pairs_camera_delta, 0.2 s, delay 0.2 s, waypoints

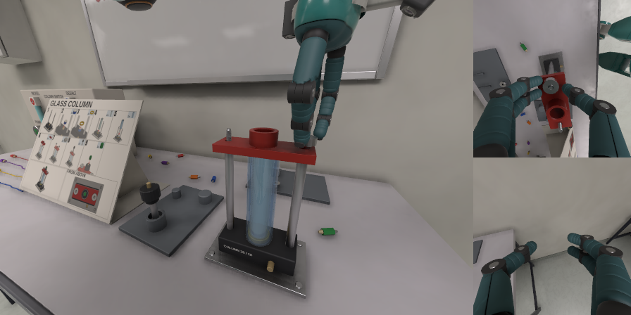R 552 -58 16, 50 24 83, 81 20 -54, 48, tips 0 -33 145, 12 32 146, -12 32 147. L 88 -35 204, -1 93 36, -57 29 -77, 30, tips 0 24 145, 12 -23 147, -12 -24 146. Base. Head 46 21. Camera 1058, 0 -93 -36

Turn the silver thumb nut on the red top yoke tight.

R: position x=+0 y=+0 z=+0 grip=+1 thumb thumb_x=+0 thumb_y=+0 thumb_z=+0 index index_x=+0 index_y=+0 index_z=+0 middle middle_x=+0 middle_y=+0 middle_z=+0 | L: position x=+1 y=+7 z=+3 rotation rx=+0.4 ry=-46.2 rz=-17.7 grip=-1 thumb thumb_x=+0 thumb_y=+0 thumb_z=+0 index index_x=+0 index_y=+0 index_z=+0 middle middle_x=+0 middle_y=-1 middle_z=+0 | base forward=+0 left=+0 turn_left=+0.0 | head pan=-0.2 tilt=+0.0
